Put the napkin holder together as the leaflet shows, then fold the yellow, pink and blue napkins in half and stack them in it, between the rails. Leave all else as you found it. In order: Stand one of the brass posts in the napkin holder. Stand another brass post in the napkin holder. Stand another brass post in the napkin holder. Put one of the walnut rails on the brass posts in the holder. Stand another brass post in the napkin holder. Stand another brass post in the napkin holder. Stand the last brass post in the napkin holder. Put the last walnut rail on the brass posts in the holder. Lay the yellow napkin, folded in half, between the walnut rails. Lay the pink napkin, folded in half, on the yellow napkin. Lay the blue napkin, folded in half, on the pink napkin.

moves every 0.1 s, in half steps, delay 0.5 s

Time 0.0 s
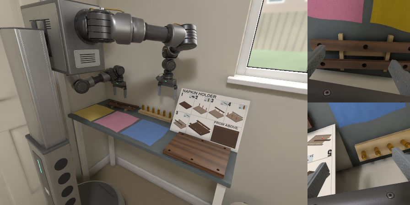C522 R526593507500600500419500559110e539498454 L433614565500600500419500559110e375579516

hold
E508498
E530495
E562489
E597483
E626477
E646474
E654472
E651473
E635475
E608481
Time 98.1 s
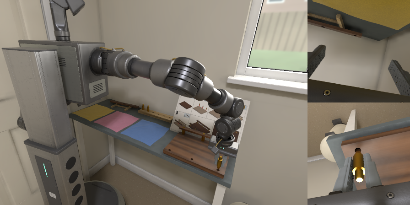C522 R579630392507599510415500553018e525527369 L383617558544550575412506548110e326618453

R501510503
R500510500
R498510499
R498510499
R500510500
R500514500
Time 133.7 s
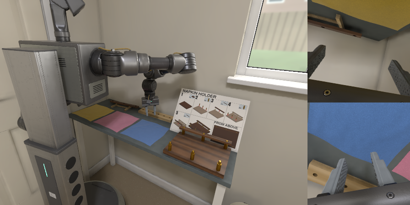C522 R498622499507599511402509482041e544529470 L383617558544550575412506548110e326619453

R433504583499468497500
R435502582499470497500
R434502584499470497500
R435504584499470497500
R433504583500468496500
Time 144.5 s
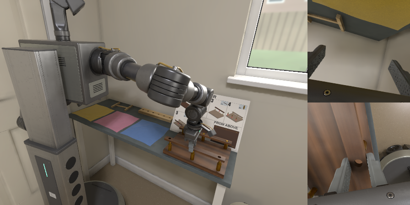C522 R553624409507599512447514416028e512531358 L383617558544550575412506548110e326618453

R498502499
R498504499
R498506499500498500500
R498508499
R500508500
R500508500
R499508502
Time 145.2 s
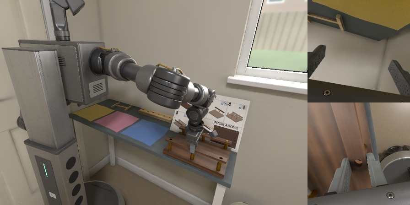C522 R553624409508599512447514416028e512532358 L383617558544550575412506548110e326618453

R500508500
R500510500
R500510500
R500512500
R500514500
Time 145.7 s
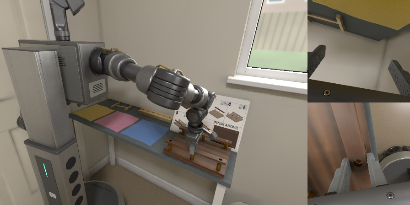C522 R553626409507599512448514416028e512533358 L383617558544550575412506548110e326618453

R500512500
R500510500
R500514500
R500518500
R500520500
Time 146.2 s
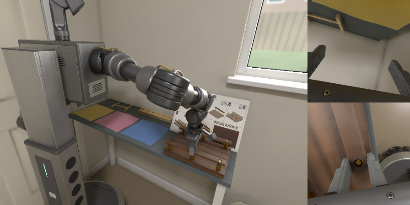C522 R553628409508599512448514416028e513533358 L383617558544550575412506548110e326618453

R504502500500500500500
R502502501
hold
hold
hold
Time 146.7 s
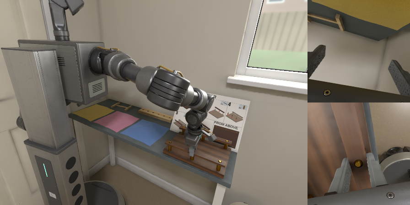C522 R553629409508599512448514416028e513534359 L383617558544550575412506548110e326618453

hold
hold
R499502502498500504500
R499502502493500506500
R497502501490500508500
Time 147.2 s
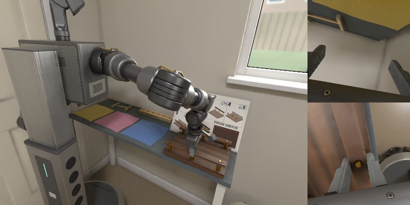C522 R553629409508599512448514416027e513534359 L383617558544550575412506548110e326618453

R499502502490500508500
R498504499490500508500
R500504500490500508500
R498506499490500507500
R500508500
R500512500
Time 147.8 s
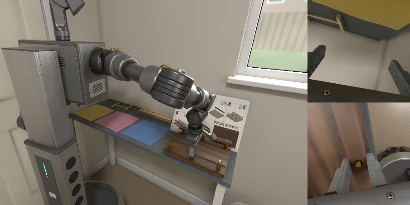C522 R553629409505600508447509415027e516532361 L383617558544550575412506548110e326618453

R500516500
R500520500
R500522500
R504504500500500500500
R504502500
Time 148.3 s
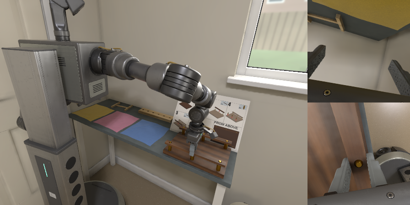C522 R553629409500600500447500415027e522531366 L383617558544550575412506548110e326618453

hold
hold
hold
hold
hold
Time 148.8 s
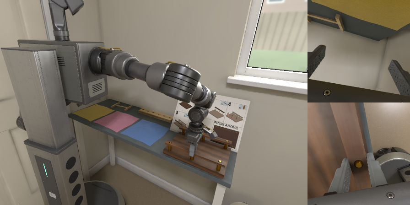C522 R553630409500600500447500415028e522531366 L383617558544550575412506548110e326618453

R502498501
R500496500
R500494500
hold
hold
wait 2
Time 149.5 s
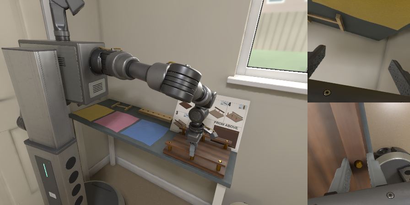C522 R553630409500600500447500415027e522531366 L383617558544550575412506548110e326618453

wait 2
R500500500
R502504501
R502506501
R502510501
R500512500
R500516500
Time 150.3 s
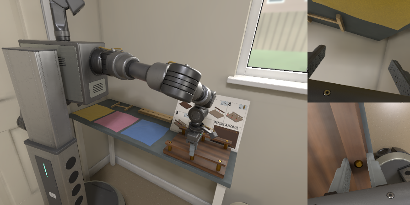C522 R553629409501600500447500415027e522530366 L383617558544550575412506548110e326618453

R502518501
hold
hold
R504504500
hold
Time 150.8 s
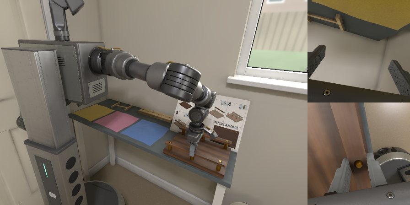C522 R553630409500600500447500415027e522530366 L383617558544550575412506548110e326618453

hold
hold
hold
hold
R502502501500500500500
hold
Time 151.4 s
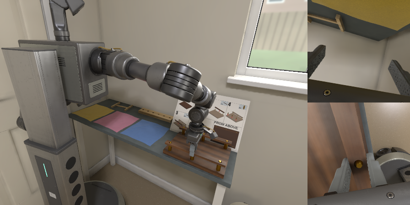C522 R553630409500600500447500415027e522530366 L383617558544550575412506548110e326618453

hold
hold
R500500500
hold
hold
hold
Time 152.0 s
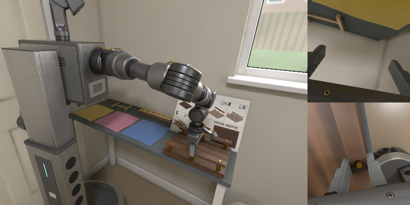C522 R553630409500600500447500415027e522530366 L383617558544550575412506548110e326618453

R500500500500500500518
hold
hold
hold
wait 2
R500498500 L500498500
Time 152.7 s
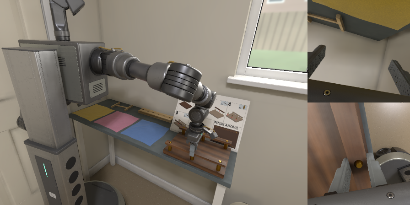C522 R553630409500600500447500415028e522530366 L383617558544550575412506548110e326618453

R500490500e500490500 L500490500e500490500
R500476500e500476500 L500476500e500474500
R500460500e500460500 L500462500e498460499
R498450499e500452500 L498452499e502456501
R498444499e498450499 L498444499e505456504
R499448502e498454499 L499448502e503458503
R500454500e500456500 L500454500e502456501
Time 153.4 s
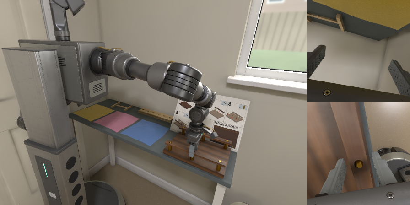C522 R553629409500600500447500415045e522530366 L383616558544550575412506548110e326618453

R500456500e502456501 L500458500e500456500
R500456500e500456500 L500456500e500456500
R500456500e500456500 L500456500e500456500
R500456500e500456500 L500456500e500456500
R500458500e500458500 L500458500e500456500
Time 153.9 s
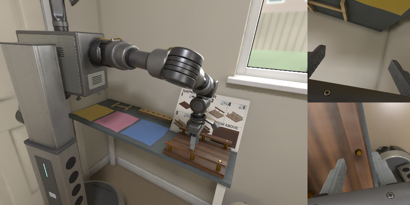C522 R553617409500600500447500415045e522518366 L383604558544550575412506548110e326607453

R499456502e500456500 L499456502e500456500
R500458500e502456501 L497458501e498454499
R500458500e500456500 L500458500e498456499
R500458500e500458500 L500458500e498456499
R498464499e502460501 L500466500e497454497
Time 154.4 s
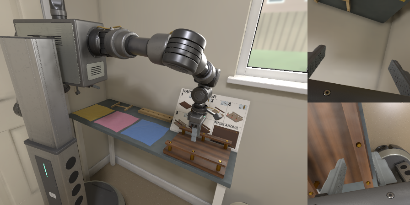C522 R553606409500600500447500415045e522507366 L383593558544550575412506548110e326596453

R498478499e503470503 L498480499e494464495
hold
L500498500
hold
hold
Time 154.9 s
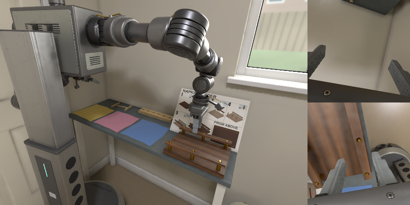C522 R553594409500600500447500415045e522494366 L383581558544550575412506548110e326583453

hold
L500500500
L499510502495498497500
L497528505485492495500
L495550511473486492500e513506519
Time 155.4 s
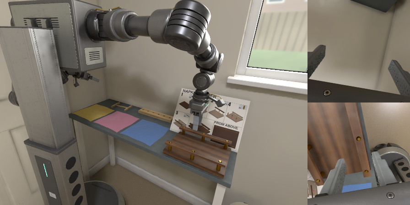C522 R553592409500600500447500415045e522493366 L383580558544550575412506548110e326581453

L493570515461478489500e518508528
L488590516450470488500e516510541
L482600516442460487500e519510549
L474606512438450487500e523512555
L470606508434442489500e523510559
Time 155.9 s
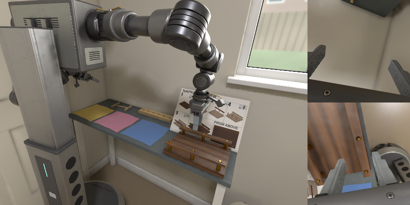C522 R553592409500600500447500415045e522493366 L383583559542554573411511544110e325581454

L464600501435436492500e524508562
L461588498438432496500e522506563
L463576489441432499500e520504562
L459564490445432505500e515502562
L466550487453436507500e521500554
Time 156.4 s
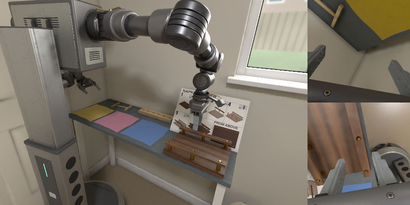C522 R553592409500600500447500415045e522492366 L379607563529579553406533502110e330583464

L473536487463446509500e517498545
L479522488471458511500e514498535
L486512491479470508500
L492506494489484504500
hold
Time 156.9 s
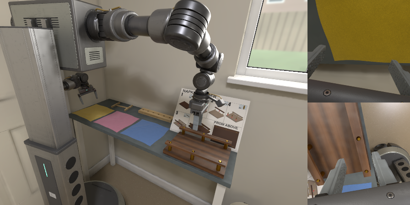C522 R553592409500600500447500415045e522492366 L370627561509598518425518436110e336585478

hold
L500500500500500500500
hold
R499500502500500500505 L500500500500500500460
R495500511 L500500500500500500460
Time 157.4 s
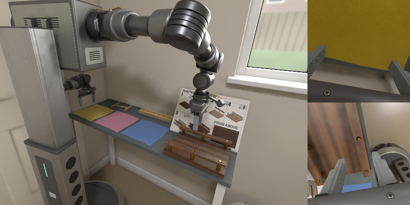C522 R553592409500600500447500415045e522492366 L366632559500600500446500416110e339584486

R489502524 L500500500500500500460
R481506542 L499502502500500500460
R473508563 L499502502500500500471
R467510582e539514544 L499504502
R460510592
R458512595 L497504501
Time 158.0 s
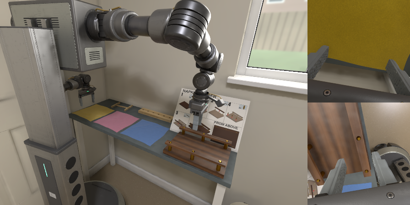C522 R553592409500600500447500415049e523493367 L366632559500600500446500416093e339584486

R455512596500502500500
R455512596 L497504501
R455510596
R457512597 L497502501
R456512599 L497502501
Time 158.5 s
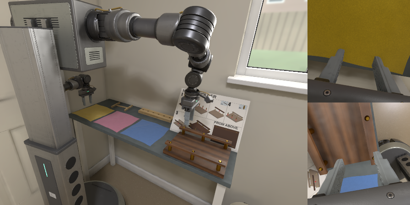C522 R546595425500600500447500415050e530495376 L366632559500600500446500416050e339584486

R453512597 L497504501
R450512594502500501500e523514617
R447514590e517516616 L497502501
R440516587e508522621 L498502499
R436514585502502501500e500518623 L500504500
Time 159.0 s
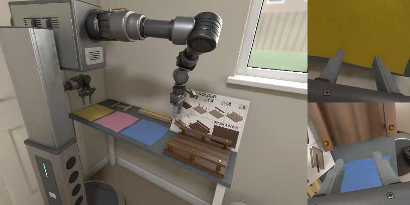C522 R535598450501600499446500416050e545494401 L365633559500600500446500416050e339584486

R430516580 L499504502
R424518573
R419520566 L497502501
R414518562 L498504499
R412518556 L497504501
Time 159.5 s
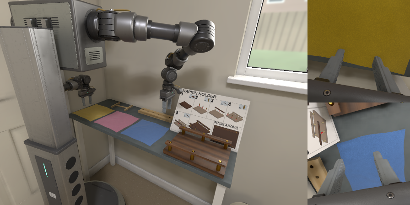C522 R522601473500600500446500416050e551497432 L365634559500600500446500416050e338584486

R411518554e451526612 L497504501
R409520555
R410520555 L498504499
R409520553 L498504499
R410520551 L497504501
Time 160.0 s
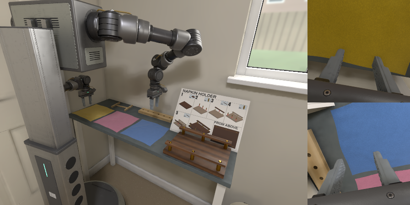C522 R503606491500600500445500416050e546504462 L365635560500600500446500416050e338584487

R410520551e419524584
R409520553 L499502502
R409520553
R409520553 L497504501
R410520551
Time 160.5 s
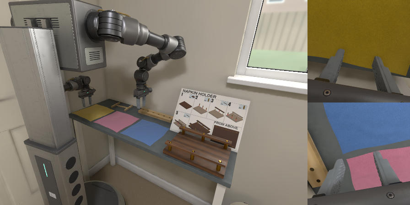C522 R480611505500600500445500416050e531512489 L364636560500600500446500416050e338584487

R409522548 L498504499
R408522546e406520545
R410526542e408520537 L498504499
R412528538e410522529 L497504501
R418530530e414526520 L497504501
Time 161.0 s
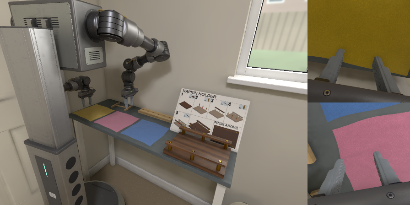C522 R457616518500600500446500416050e510518507 L364636560500600500446500416050e338584487

R425530525 L499504502
R428532517 L499504502
R427534515 L499504502
R426536512 L497504501
R426538512 L497504501
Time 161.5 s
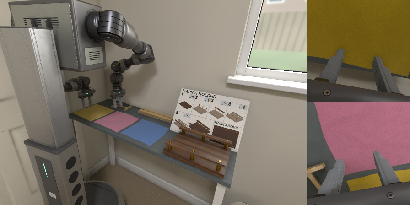C522 R434623530500600500446500416050e486524517 L364637560500600500446500416050e338584487

R431536510 L497504501
R439532509 L497504501
R453524507
R464518506 L500502500
R481510502
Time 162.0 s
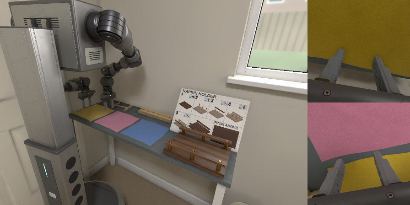C522 R416631534500600500446500416050e466532519 L363638561500600500446500416050e338584487

R493502501
hold
hold
hold
R500502500 L500502500
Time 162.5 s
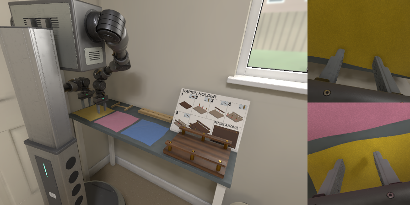C522 R401639537500600500446500416050e449537517 L363639561500600500446500416050e338584487

R500506500 L500506500
R501510498 L500508500
R501512498 L500510500
R500510500 L500510500
R500510500 L501510498
R500510500e497512492 L500510500
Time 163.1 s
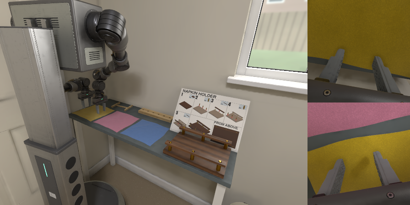C522 R401640537500600500446500416050e448537516 L363640561500600500446500416050e338584487

R501512498 L500510500
R501510498 L500508500
L501506498
R500502500
L500500500
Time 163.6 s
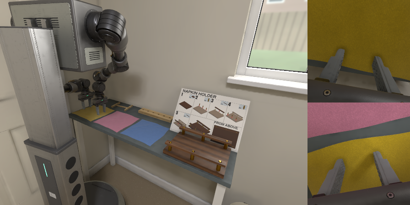C522 R401642537500600500446500416050e447539515 L363642561500600500446500416050e337584487

hold
hold
L500502500
R500502500 L500504500
R500506500 L500506500
R501506498 L500506500
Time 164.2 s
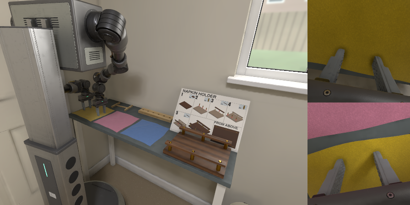C522 R401644536500600500446500416050e446541514 L363644561500600500446500416050e337584487

R500506500
R500506500498500499493 L500506500500500500493
hold
R500506500500500500493
hold
R500506500500500500495 L500504500500500500495
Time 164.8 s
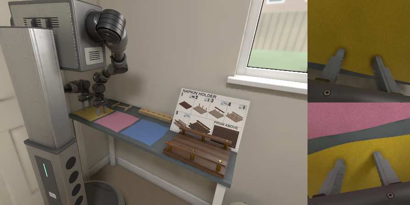C522 R401644536500600500446500416050e446541514 L363644561500600500446500416050e337584488

hold
L500506500
R502504501
R502504501500500500493 L500506500500500500494
R502506501
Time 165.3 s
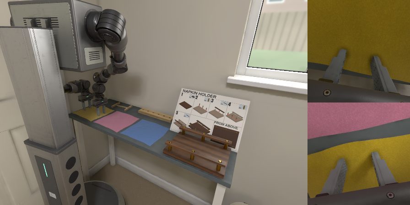C522 R400644536500600500446500416044e445541514 L363644561500600500446500416039e337584488

R502506501500500500495 L500506500500500500494
hold
R502504501500500500494 L500506500498500499494
hold
R502506501500500500495 L500504500500500500495
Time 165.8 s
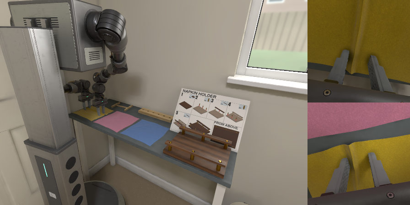C522 R400644536500600500446500416033e445541514 L363644561500600500446500416034e337584488

L500506500
R502506501500500500493 L500506500500500500494
hold
R502506501500500500493 L500506500500500500493
R502506501500500500493 L500506500500500500493
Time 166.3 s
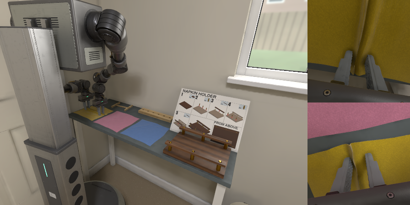C522 R400644536500600500446500416024e446541514 L363644561500600500446500416023e337584488

L500506500500500500495
R502504501
hold
R502506501500502500495
hold
